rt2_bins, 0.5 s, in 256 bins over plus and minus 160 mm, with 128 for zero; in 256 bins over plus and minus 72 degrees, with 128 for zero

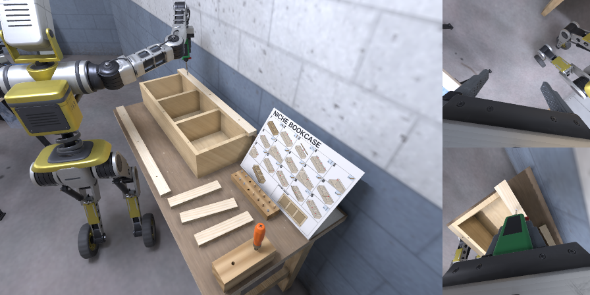R 458 -539 304, 1 -2 -100, 3 -100 2, 42. L 327 302 272, 1 0 -100, -82 -57 0, 110. Base. Camera -939 -461 810, 73 -15 -66, -20 -98 1

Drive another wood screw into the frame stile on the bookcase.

0 127 127 150 128 128 128 181 128 128 128 128 128 128 0 128 128 128
